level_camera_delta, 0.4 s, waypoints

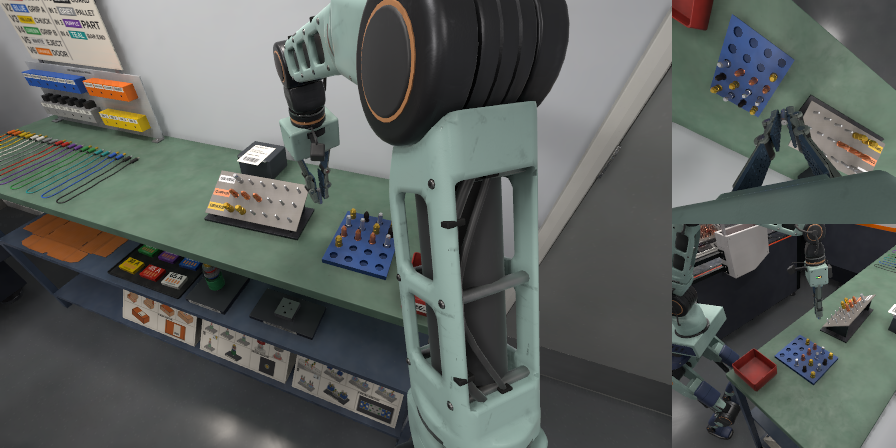R -39 402 568, 6 99 16, -88 13 -46, 12. Base. Camera 562, 0 66 75, 100 0 0

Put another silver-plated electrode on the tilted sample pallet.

R350491567534488487488 B500500500
